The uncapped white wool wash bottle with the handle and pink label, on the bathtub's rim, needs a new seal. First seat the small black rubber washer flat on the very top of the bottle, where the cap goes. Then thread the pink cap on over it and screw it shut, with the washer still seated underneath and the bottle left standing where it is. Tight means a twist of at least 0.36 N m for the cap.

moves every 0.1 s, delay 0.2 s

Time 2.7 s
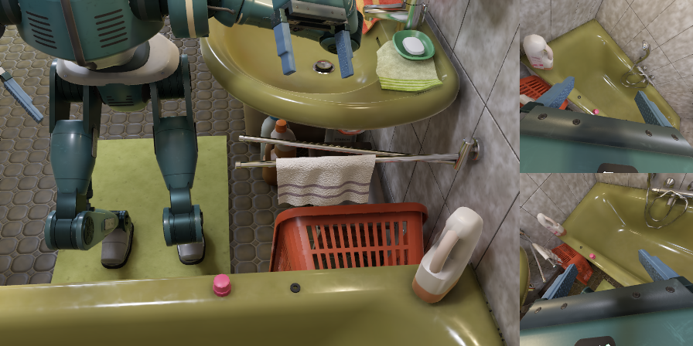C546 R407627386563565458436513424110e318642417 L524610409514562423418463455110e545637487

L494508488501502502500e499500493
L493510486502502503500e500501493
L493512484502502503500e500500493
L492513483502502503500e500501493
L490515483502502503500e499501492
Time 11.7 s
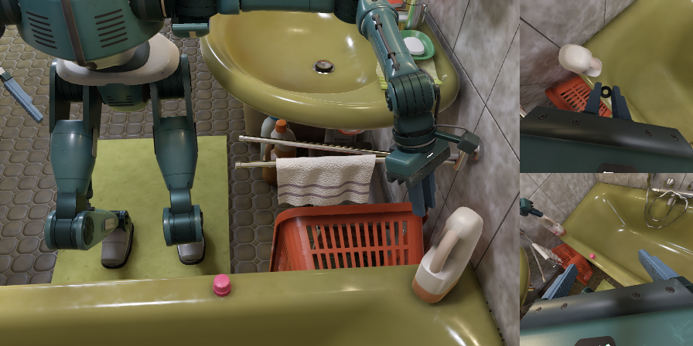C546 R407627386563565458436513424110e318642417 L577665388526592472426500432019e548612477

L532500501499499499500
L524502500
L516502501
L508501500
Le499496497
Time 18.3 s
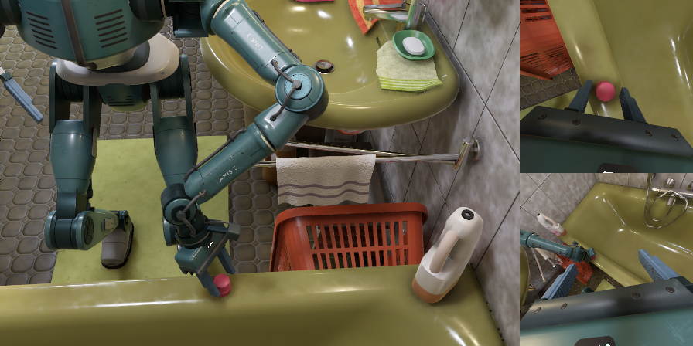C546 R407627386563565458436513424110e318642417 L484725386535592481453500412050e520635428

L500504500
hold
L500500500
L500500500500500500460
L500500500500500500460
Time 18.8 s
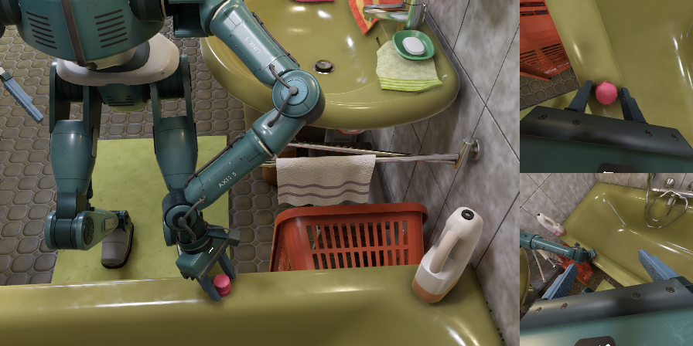C546 R407627386563565458436513424110e318642417 L484728386535592481453500412050e519637428

L500500500500500500460
L500500500500500500460
hold
hold
hold
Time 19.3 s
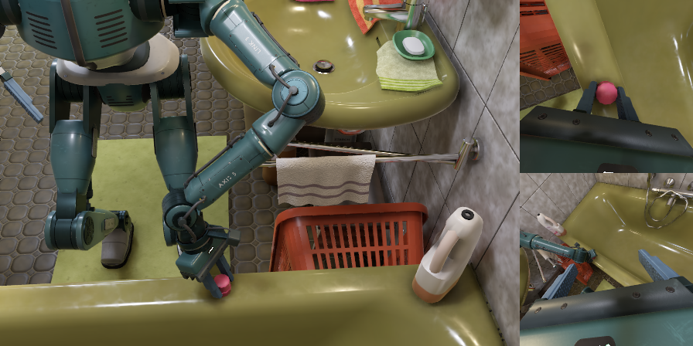C546 R407627386563565458436513424110e318642417 L484728386535592481453500412035e519637428

hold
L500491500
L501481500
L505473501500498500500
L510466501500496500500
L517459501500494500500e516476509
L523455501501491500500
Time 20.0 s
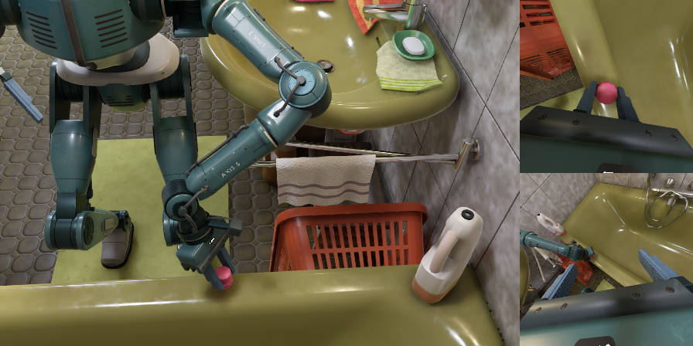C546 R407627386563565458436513424110e318642417 L486719387535592482454500411035e522633429

L530455501501489500500
L534458502500488500500
L538461503500487500500
L541464502501486499500
L543467502501486499500
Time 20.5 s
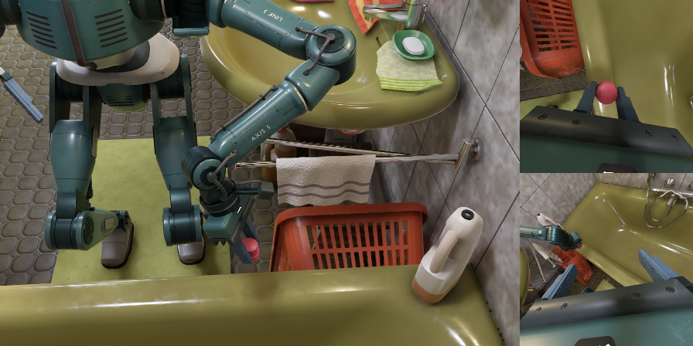C546 R407627386563565458436513424110e318642417 L500695387537592488471499404035e533620438

L545470503500486499500
L547472503500486499500
Re499500500 L548474502500486500500e509489519
L549476502500486500500
L549477502500486499500
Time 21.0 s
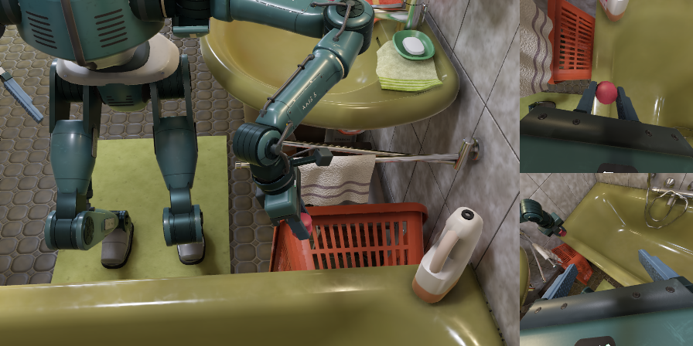C546 R407627386563565458436513424110e318642417 L525678389539592499498500400035e541614451

L550480502500487499500
L551482502500487499500
L552485503500488499500
L552487502500489499500
L553489502500490499500
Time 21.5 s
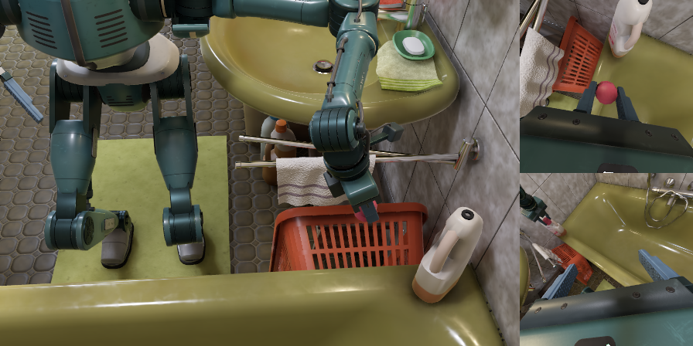C546 R407627386563565458436513424110e318642417 L553667390538592509523500403035e544611458

L553491502500491499500e497496492
L552495502500493499500e496497488
L550497501499495499500e494497486
L543500501500497499500
L535500500500498499500
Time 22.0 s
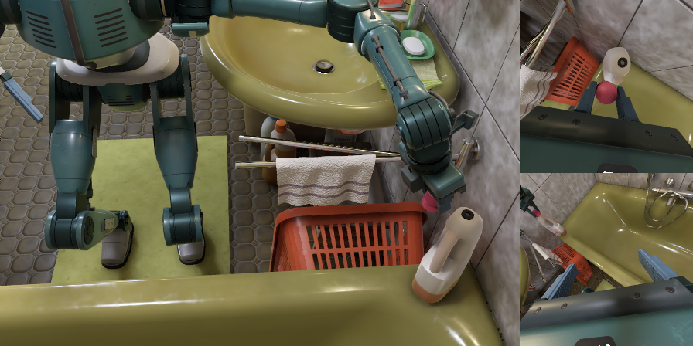C546 R407627386563565458436513424110e318642417 L582662391535592516540501408035e543610455

L526502499
L518503499
L508502499
L502500499
hold
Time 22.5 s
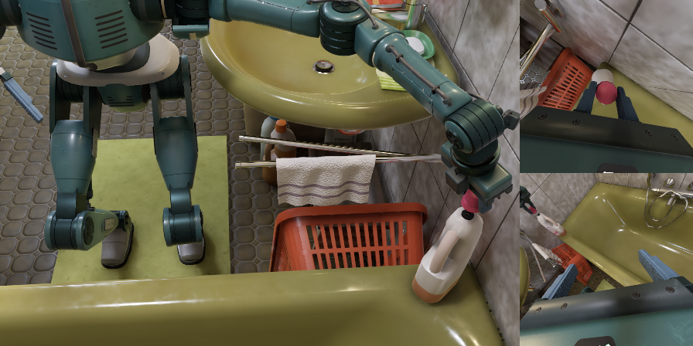C546 R407627386563565458436513424110e318642417 L597663391535592517542500409035e538610446

hold
L499505500
L498510500
L499512500
L499510499
L499507499
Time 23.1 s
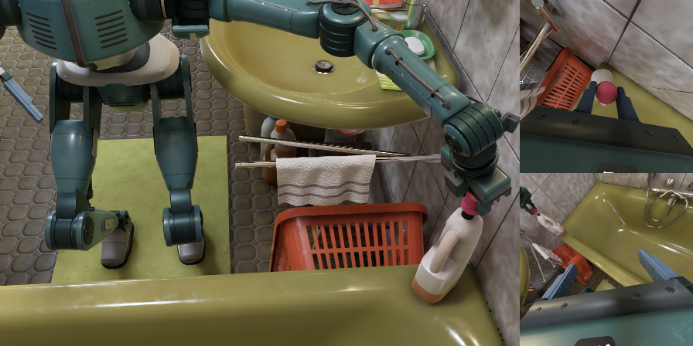C546 R407627386563565458436513424110e318642417 L597665391536592517542500409035e538611446

L500505500
L500505500
L500506500
L501507500
L501510500
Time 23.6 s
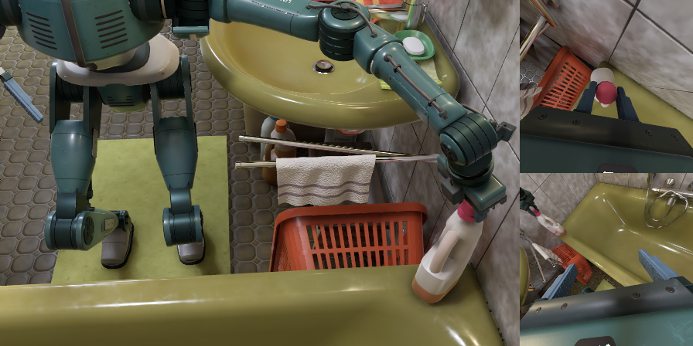C546 R407627386563565458436513424110e318642417 L596669391536592517542500409035e538613446

hold
hold
L501514500499500501500
L501518500
L502518500499504502500
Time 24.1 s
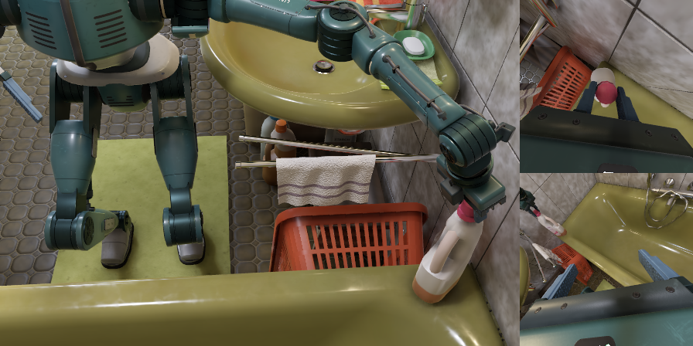C546 R406627386563565458436513424110e318642417 L596669391536592517542500409035e538613445

L501518500500508502500
L501518500500511502500
L502518500501512502500
L502518500501513502500
L501519500500514502500
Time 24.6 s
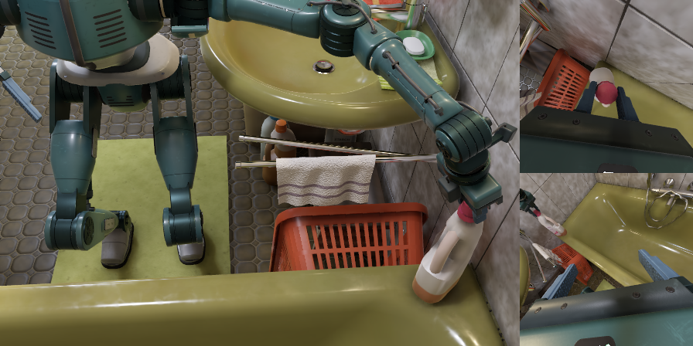C546 R406627386563565458436513424110e318642417 L597669391538592512532499405035e540613448

L501519501500514502500
L501519500501514502500
L501519500501514502500
L501519500501514502500
L501519500501514502500
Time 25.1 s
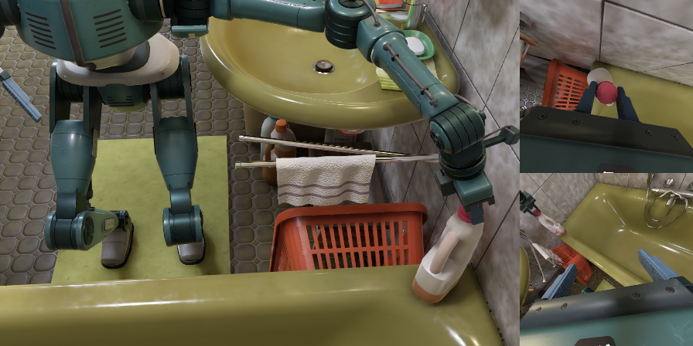C546 R406627386563565458436513424110e318642417 L597669390540592502508499400035e543613455

L501519500501514502500
L501519500501514502500
L501519500501514502500
L501519500501515502500
L501519500502515502500e503500508
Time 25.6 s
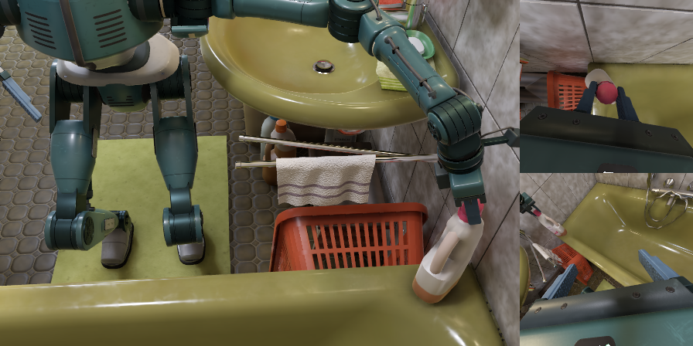C546 R406627386563565458436513424110e318642417 L597669390539592493484499401035e545613461

L500519500502514502500
L500519500502514502500
L500519500502514502500
L500520500502514502500
L500520500502515501500
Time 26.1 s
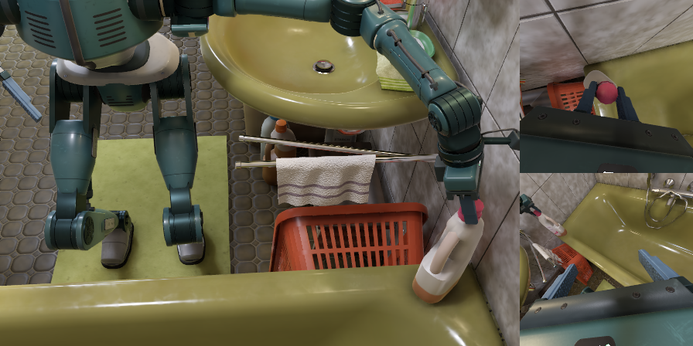C546 R406627386563565458436513424110e318642417 L597669389536592483460499408035e546613465

L500520500502515501500
L500520500502514502500
L500520500503514502500
L499520500503514501500
L499520500503514501500
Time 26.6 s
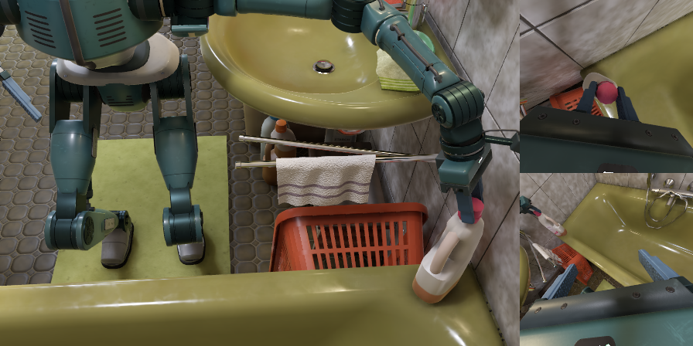C546 R406627386563565458436513424110e318642417 L597669389532591474439499421035e547613469

L499520500503513502500
L499520500503511502500
hold
L499520500503503501500
hold
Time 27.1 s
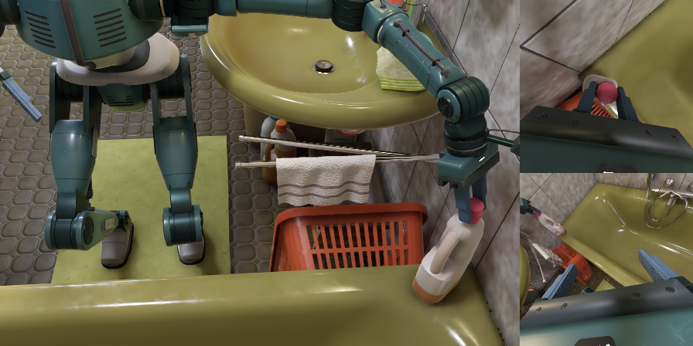C546 R406626386563565458436513424110e318642417 L597669389526591468424499434035e547614471

hold
L499514501
L499509502
L499505502
L499501502502500501515
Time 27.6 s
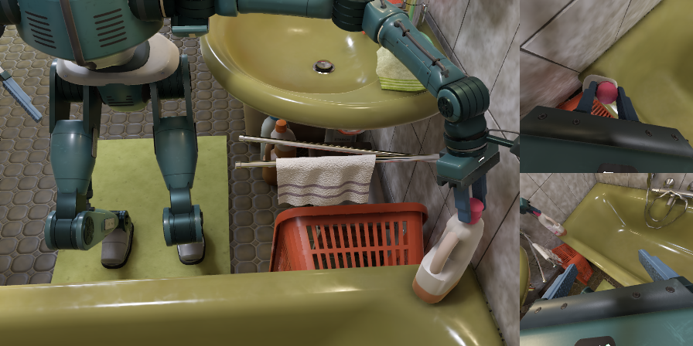C546 R406627386563565458436513424110e318642417 L596669388526591468424499435035e547614471

hold
hold
hold
L500500500500499500500
L500500500500494499500
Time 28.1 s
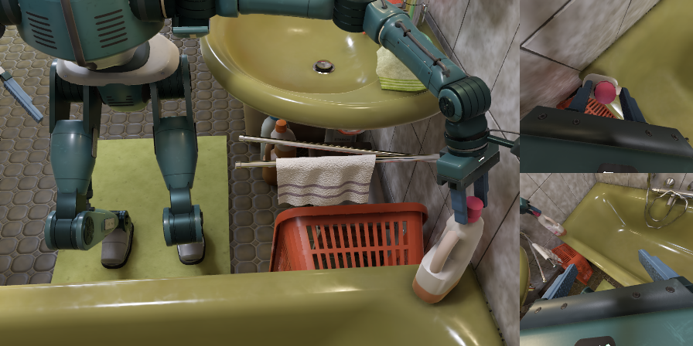C546 R407627386563565458436513424110e318642417 L596669389525592470424500435050e548614471

L500500500499487499500
L501500500499480499500
L501501501499473498500
L501501502499469497500
Re501500500 L501500502499468497500e497496484
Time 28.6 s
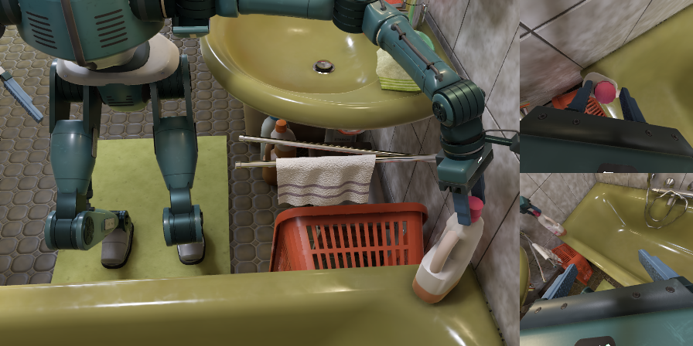C546 R407627386563565458436513424110e318642417 L596669389533591476441500419050e547614470

L501500501499467497500
L500499501499467497500
L500501502499467497500
L500500502500467497500
L499500501500469498500
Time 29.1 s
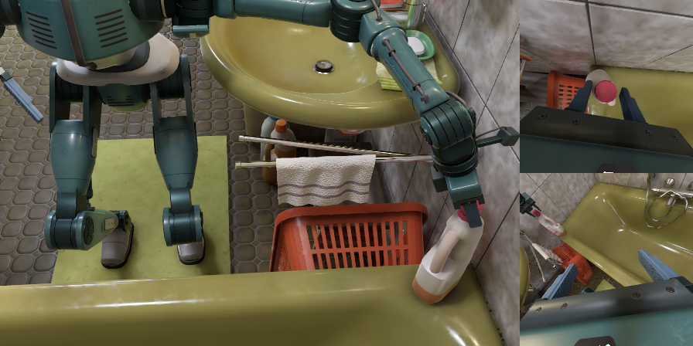C546 R407627386563565458436513424110e318642417 L597669390545589500499500400050e545613461

L499500501500473498500
L500500501501480498500
L499500500501486499500
L499500500500493499500
L500500500
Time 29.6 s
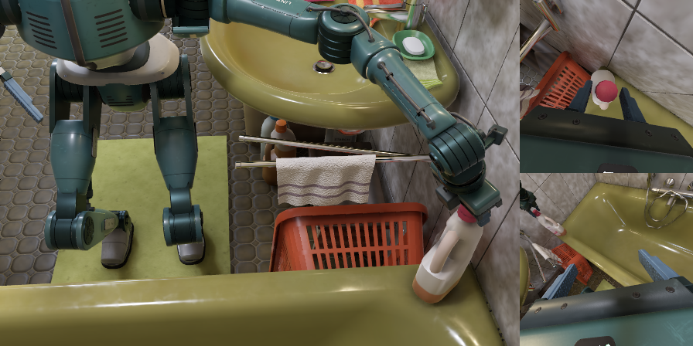C546 R407627386563565458436513424110e318642417 L596669391542588522547500411050e538614445

L501500500500500500500
hold
hold
hold
L500500501501500500460
L500500501501500500460
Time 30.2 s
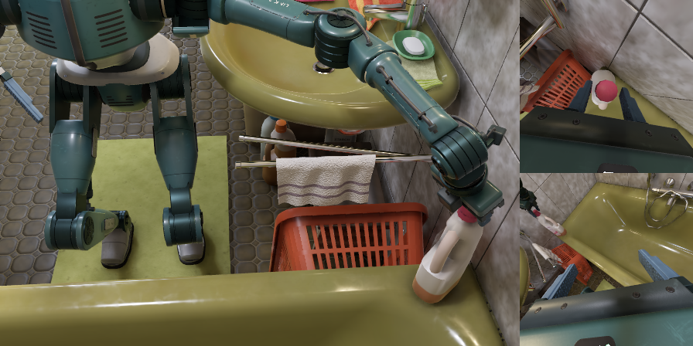C546 R407627386563565458436513424110e318642417 L596669391542588524550500413050e536614442

L500500500500500500460
L501500500500500500460
hold
L500500500
hold
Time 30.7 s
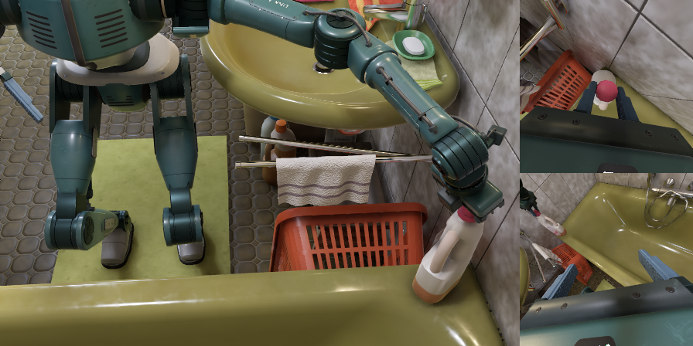C546 R407627386563565458436513424110e318642417 L596669391542587525550501413035e536615442

L501502501
L501505501
L501508501
L502512501
L502515501
L502517501499500501500
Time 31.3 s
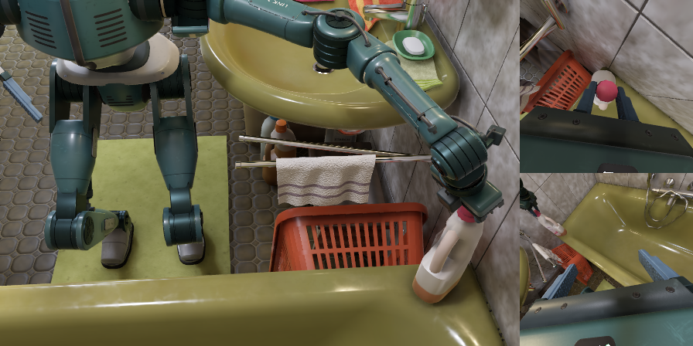C546 R406627386563565458436513424110e318642417 L596669391542587525550500413035e536615442

hold
L502517502
hold
hold
L502517502501504502500
L502518502501508502500
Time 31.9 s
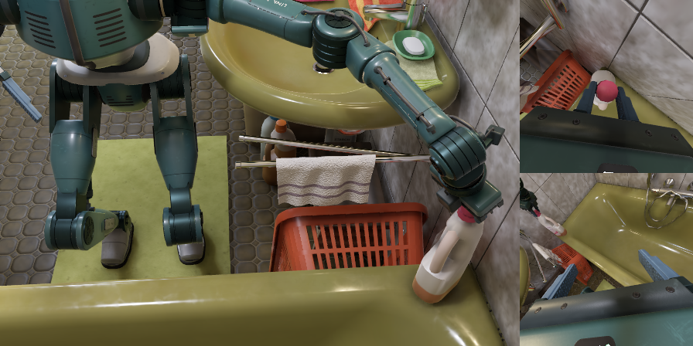C546 R406627386563565458436513424110e318642417 L596669391543587524550499413035e536615442

L503518502501511503500
L503518502501513503500
L502518502501514502500e510499517
L502518502501515502500
L502518501501515502500
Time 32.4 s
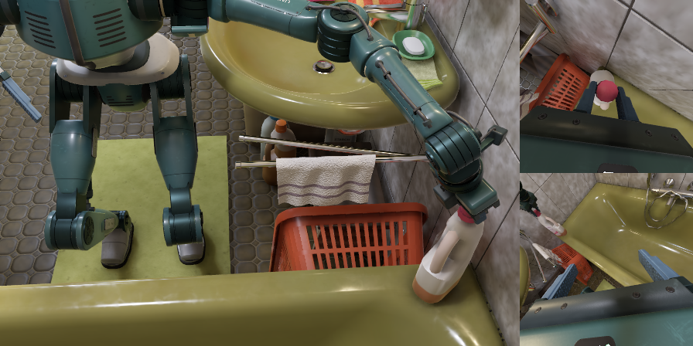C546 R406627386563565458436513424110e318642417 L596669391545587518537499407035e539615447

L502518501502514502500
L502518501502514502500
L502518502501515503500
L502518502501515503500
L502518501502514502500
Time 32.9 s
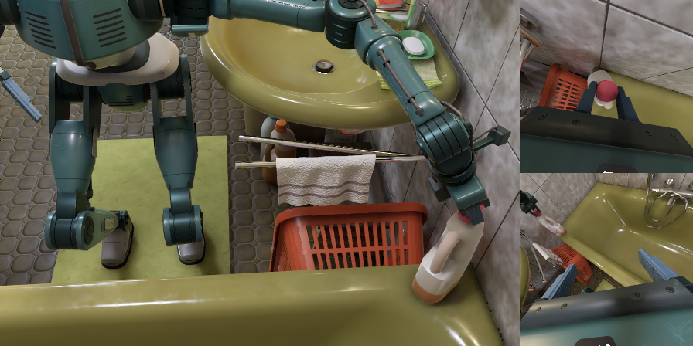C546 R406627386563565458436513424110e318642417 L596669390549587506513499401035e543613456

L502518501502514502500
L502518502502515502500
L502518502502515502500
L502518502502514502500
L501518502502514502500
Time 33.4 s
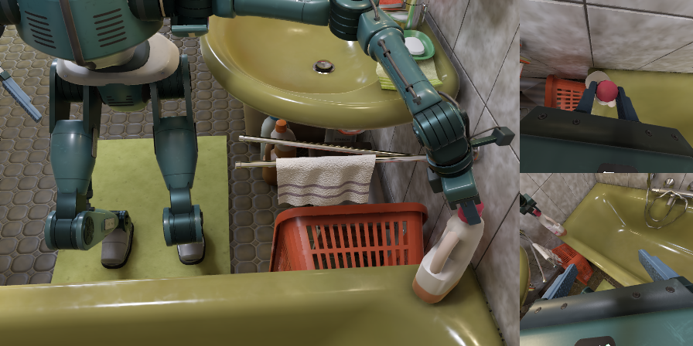C546 R406627386563565458436513424110e318642417 L597669390549587493488499401035e546613463

L501518501502515502500
L501518501502515502500
L501518501502514502500
L501518501503514502500
L501518501503515501500
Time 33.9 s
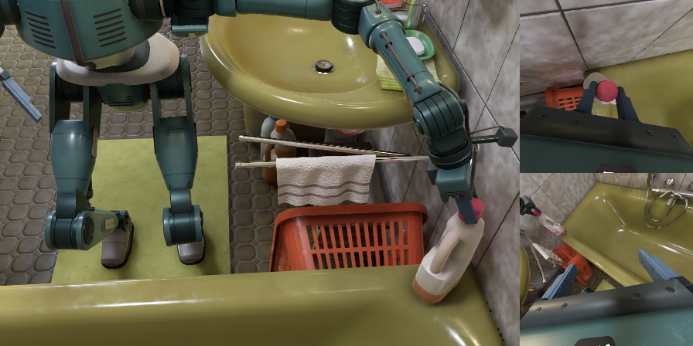C546 R406627386563565458436513424110e318642417 L597669389546587481463499407035e547614469

L500518501502515501500
L500518501503514502500
L500518501503514502500
L500518501503515502500
L500518501503515501500
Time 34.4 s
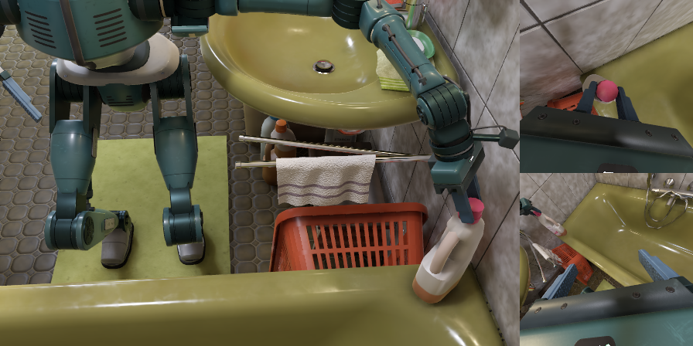C546 R406627386563565458436513424110e318642417 L597669389540587471441500419035e548614474

L499518501503514501500
L499518501503513501500
L499518501503511501500
L500518501503507501500
hold
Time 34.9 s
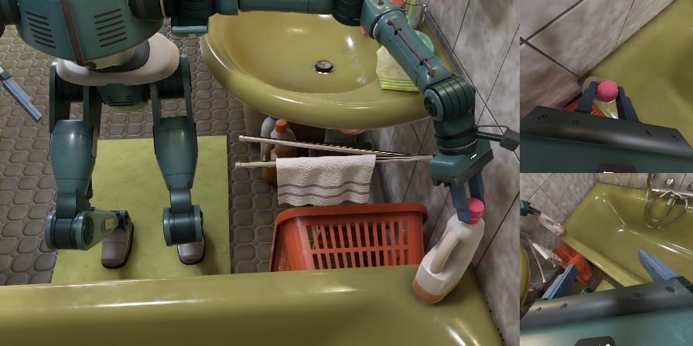C546 R406627386563565458436513424110e318642417 L596669389532586461424500435035e548614477

hold
L499513502
L499508502
L499504502
L498501502502501501515
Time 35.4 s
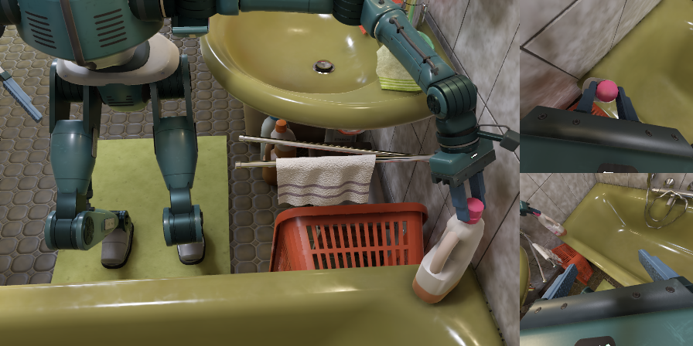C546 R406627386563565458436513424110e318642417 L596669389530586460420500440035e548614478

hold
L500500500
hold
L500500500500499500500
L500500500500494500500
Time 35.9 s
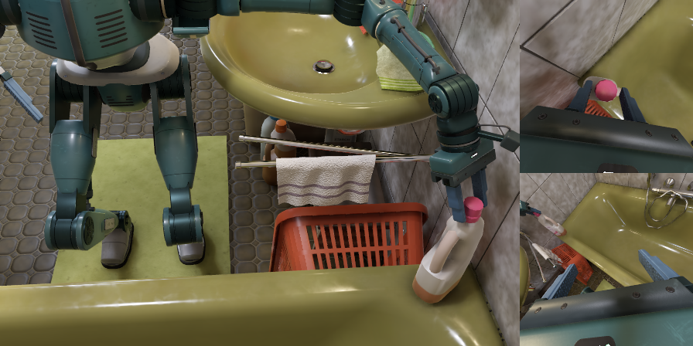C546 R407627386563565458436513424110e318642417 L596669389529587461420500440050e548614478

L500500500500488500500
L500501500500482500500
L501501501500476499500
L501500500500473499500
L501500501500472500500e498497481
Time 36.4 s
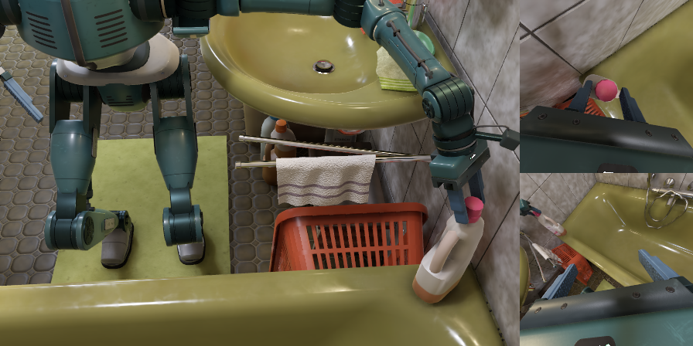C546 R407627386563565458436513424110e318642417 L596669390537588468435500424050e548614477

L501501501500471500500
L501500501500471499500
L500501501500471499500
Re500500499 L500500501499471500500e493498473
L500500501499471500500
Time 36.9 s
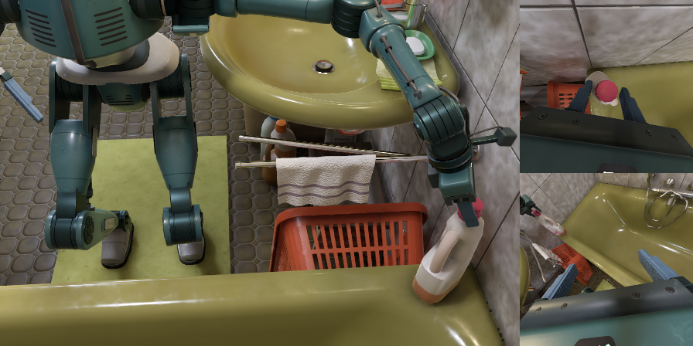C546 R407627386563565458436513424110e318642417 L597669390548587492483500401050e546614466

L500499501500471499500
L499500501501473500500
L499500501500476500500
L500501501500482499500
L500501501500488500500
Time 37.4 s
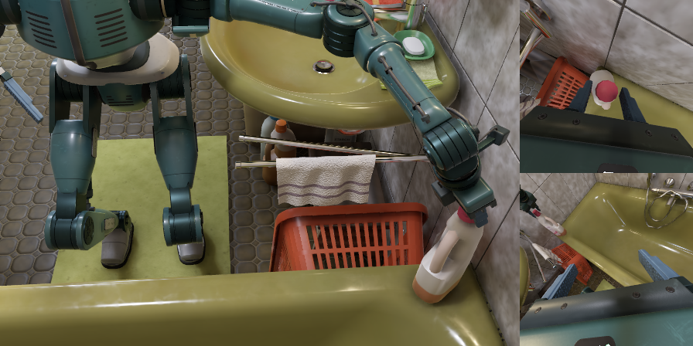C546 R407627386563565458436513424110e318642417 L596669391545588517536500407050e541614450

L500500500500494500500
hold
hold
hold
L501500500500500500460
L501500500500500500460
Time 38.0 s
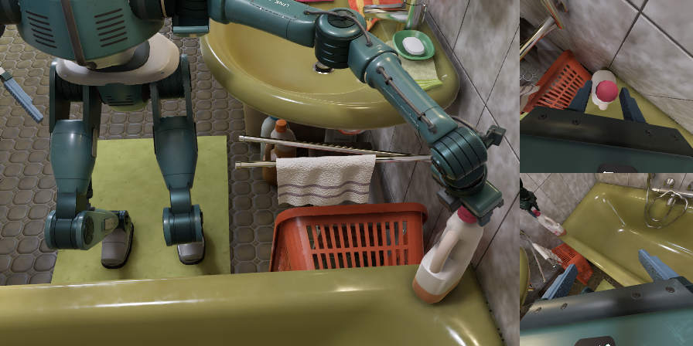C546 R407627386563565458436513424110e318642417 L596669391542587524550500413050e536615443

L500500500500500500460
L500500500500500500464
hold
L500503500
L500505501
L501509501
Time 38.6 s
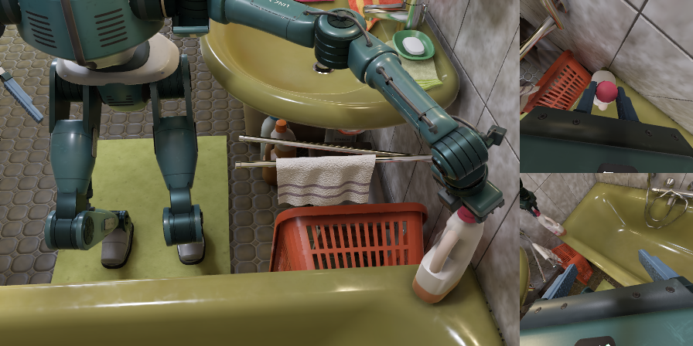C546 R407627386563565458436513424110e318642417 L597669391542587524550500413035e536615442

L501512501500500501500
L502515501
L502517501
hold
L502517502500500502500
